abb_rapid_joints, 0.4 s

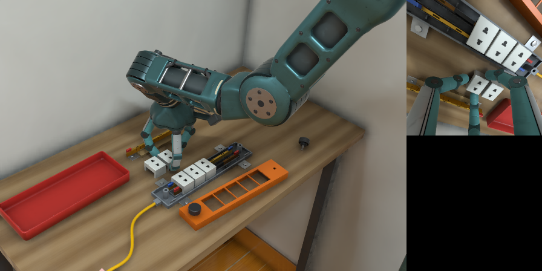R joints -14 20 64 -37 -92 -77, 478 35 24, 0 5 -100, -4 100 5, 41, tips 0 -21 150, 29 17 153, -28 16 153. Torso joints 734. Base. Camera -174 577 733, 57 -56 -61, -67 -74 5
MoveAbsJ [-13.6,19.9,64.1,-36.6,-91.9,-77.5], vmax, fine, tool0;
g_MoveTo 41.1;
Set_thumb [0.0,-21.1,149.7];
Set_index [28.9,16.7,152.5];
Set_middle [-27.8,16.0,152.8];
Set_torso [734.2];
Set_base [0.0,0.0,0.0];

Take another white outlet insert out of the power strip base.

MoveAbsJ [-13.6,19.8,64.9,-36.6,-92.4,-77.9], vmax, fine, tool0;
g_MoveTo 57.3;
Set_thumb [0.0,-36.2,152.3];
Set_index [33.5,19.0,152.3];
Set_middle [-32.0,18.7,152.6];
Set_base [0.1,0.0,0.0];
